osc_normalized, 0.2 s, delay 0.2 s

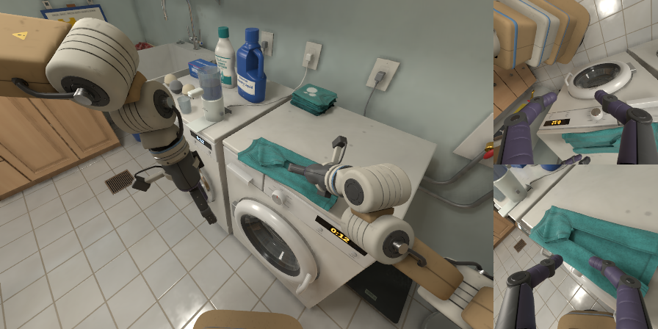R 464 -129 86, 72 20 -67, -3 -95 -32, 37, tips 0 -27 146, 0 27 147. L 336 103 103, -8 -27 -96, 86 46 -20, 54, tips 0 36 146, 0 -35 146. Base. Head 3 46. Camera 105 4 479, 69 4 -72, 5 -100 0

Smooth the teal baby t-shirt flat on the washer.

[0.027, -0.089, -0.002, 0.135, 0.042, -0.146, 0.44, 0.000, 0.000, 0.000, 0.000, -0.007, 0.000, -0.018, -0.138, -0.051, -0.102, 0.042, 0.149, 0.19, 0.000, 0.000, 0.000, 0.000, 0.009, 0.003, 0.000, 0.000, 0.000, 0.000, 0.000]
